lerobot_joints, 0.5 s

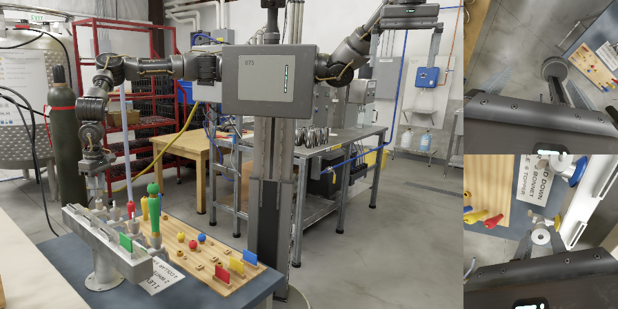R joints 91 57 -125 85 -56 3 -154, 490 -508 229, 0 0 -100, 100 5 0, 33. L joints -29 147 38 90 -84 47 126, 493 397 671, 0 0 -100, 0 -100 0, 110. Torso joints 918. Base. Camera 1350 267 655, -92 -30 -26, -31 95 1
{"right_j1.pos": 91.4, "right_j2.pos": 56.8, "right_j3.pos": -124.9, "right_j4.pos": 85.0, "right_j5.pos": -56.2, "right_j6.pos": 3.4, "right_j7.pos": -154.1, "right_grip.pos": 30, "left_j1.pos": -28.9, "left_j2.pos": 146.5, "left_j3.pos": 38.4, "left_j4.pos": 89.6, "left_j5.pos": -83.7, "left_j6.pos": 46.9, "left_j7.pos": 125.6, "left_grip.pos": 100, "t1.pos": 917.9, "forward.pos": 0.0, "left.pos": 0.0, "turn_left.pos": 0.0}

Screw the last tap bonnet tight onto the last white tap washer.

{"right_j1.pos": 89.6, "right_j2.pos": 56.0, "right_j3.pos": -124.9, "right_j4.pos": 83.8, "right_j5.pos": -54.7, "right_j6.pos": 3.2, "right_j7.pos": -154.1, "right_grip.pos": 0, "left_j1.pos": -28.9, "left_j2.pos": 146.5, "left_j3.pos": 38.3, "left_j4.pos": 89.6, "left_j5.pos": -83.7, "left_j6.pos": 46.9, "left_j7.pos": 125.6, "left_grip.pos": 100, "t1.pos": 917.9, "forward.pos": 0.1, "left.pos": 0.0, "turn_left.pos": 0.0}
